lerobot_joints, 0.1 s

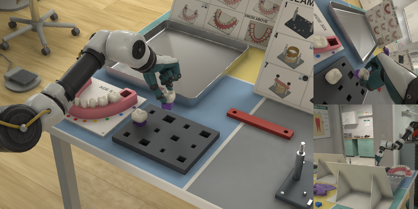R joints 29 35 72 21 -64 -18, 556 -552 99, 1 -35 -94, 100 3 0, 18, tips 15 24 124, 15 70 125, 6 43 65, -9 40 58, -21 39 53. Torso joints 412. Base. Camera -440 -964 884, 73 32 -60, 39 -92 -2
{"j1.pos": 29.4, "j2.pos": 34.7, "j3.pos": 72.5, "j4.pos": 21.2, "j5.pos": -63.6, "j6.pos": -17.6, "grip.pos": 19, "thumb_x.pos": 15.1, "thumb_y.pos": 23.6, "thumb_z.pos": 124.1, "index_x.pos": 15.2, "index_y.pos": 69.7, "index_z.pos": 125.4, "middle_x.pos": 6.4, "middle_y.pos": 43.5, "middle_z.pos": 65.4, "ring_x.pos": -9.5, "ring_y.pos": 40.5, "ring_z.pos": 58.0, "little_x.pos": -21.0, "little_y.pos": 39.2, "little_z.pos": 52.9, "t1.pos": 412.0, "forward.pos": 0.0, "left.pos": 0.0, "turn_left.pos": 0.0}

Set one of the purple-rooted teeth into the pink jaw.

{"j1.pos": 29.0, "j2.pos": 36.8, "j3.pos": 76.4, "j4.pos": 30.3, "j5.pos": -65.9, "j6.pos": -27.3, "grip.pos": 3, "thumb_x.pos": 15.4, "thumb_y.pos": 34.0, "thumb_z.pos": 121.9, "index_x.pos": 16.5, "index_y.pos": 58.9, "index_z.pos": 123.1, "middle_x.pos": 6.4, "middle_y.pos": 43.5, "middle_z.pos": 63.3, "ring_x.pos": -9.6, "ring_y.pos": 40.9, "ring_z.pos": 56.9, "little_x.pos": -20.9, "little_y.pos": 40.1, "little_z.pos": 51.6, "t1.pos": 411.9, "forward.pos": 0.0, "left.pos": -0.1, "turn_left.pos": 0.0}
